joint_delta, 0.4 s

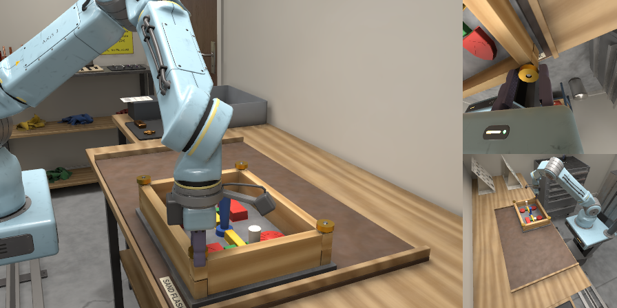R joints 24 50 -52 98 29 66 83, 357 -442 100, 0 1 -100, -26 -97 -1, 36. Torso joints 519. Base. Camera 160 -979 445, 39 86 -32, 91 -41 1

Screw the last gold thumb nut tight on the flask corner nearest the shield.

R568446646489395425120500 B500500500
